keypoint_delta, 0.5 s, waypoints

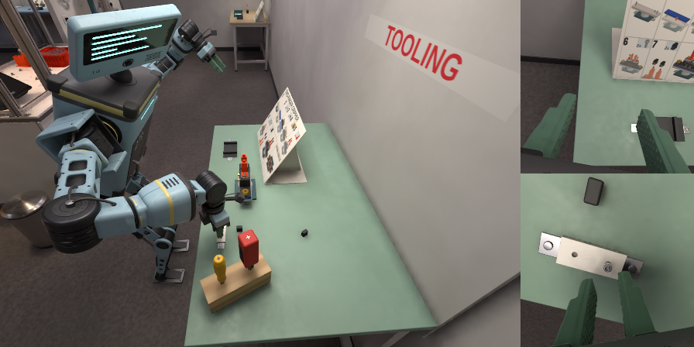R -135 688 486, -1 100 -1, 56 0 -83, 22. L -186 403 1236, 65 76 -6, -9 0 -100, 58. Base. Camera 1590, 1 66 75, 100 -1 0

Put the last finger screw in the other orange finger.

R505528501500499500500499499 L501501500 B500500500
